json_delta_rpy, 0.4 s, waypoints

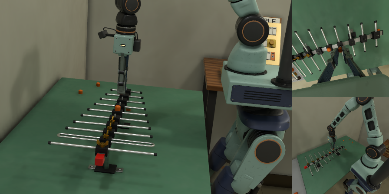R 447 125 180, 1 0 -100, -3 -100 0, 17. Base. Camera 275 1578 658, 6 -94 -33, -99 -9 8

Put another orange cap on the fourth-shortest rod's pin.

{"arm": {"position": {"x": 1.9, "y": -0.7, "z": -31.4}, "grip": 0.00}}
